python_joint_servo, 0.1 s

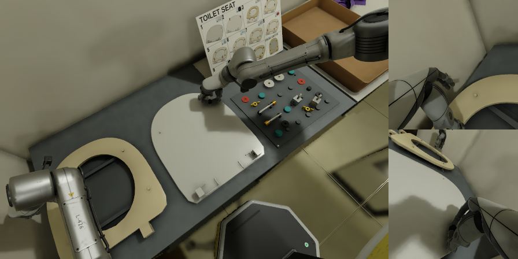R joints 55 36 -82 79 70 -26 -3, 681 -82 11, 2 4 -100, 51 86 4, 4, tips 17 37 121, 19 65 123, 7 48 68, -11 47 60. L joints 22 36 -8 73 2 -80 73, 636 596 68, 0 0 -100, -38 -92 0, 87, tips 10 1 134, 26 -103 135, 7 -103 135, -11 -43 72. Torso joints 844. Base. Camera 295 226 711, 40 -22 -89, -56 -83 -4
right.servo_j([0.967, 0.634, -1.438, 1.382, 1.225, -0.448, -0.059])
right.gripper.move(0.004)
right.move_thumb(0.017, 0.037, 0.121)
right.move_index(0.019, 0.065, 0.123)
right.move_middle(0.007, 0.048, 0.068)
right.move_ring(-0.011, 0.047, 0.060)
left.servo_j([0.381, 0.620, -0.146, 1.272, 0.037, -1.397, 1.276])
left.gripper.move(0.087)
left.move_thumb(0.010, 0.001, 0.134)
left.move_index(0.026, -0.103, 0.135)
left.move_middle(0.007, -0.103, 0.135)
left.move_ring(-0.011, -0.043, 0.072)
torso.move(0.844)
base.move(0.000, 0.000, 0.000)

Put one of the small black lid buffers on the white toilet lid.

right.servo_j([0.965, 0.632, -1.438, 1.380, 1.222, -0.447, -0.058])
right.gripper.move(0.000)
right.move_thumb(0.016, 0.044, 0.118)
right.move_index(0.020, 0.057, 0.119)
left.move_thumb(0.010, 0.000, 0.134)
left.move_index(0.026, -0.103, 0.136)
left.move_middle(0.006, -0.103, 0.135)
left.move_ring(-0.011, -0.044, 0.072)
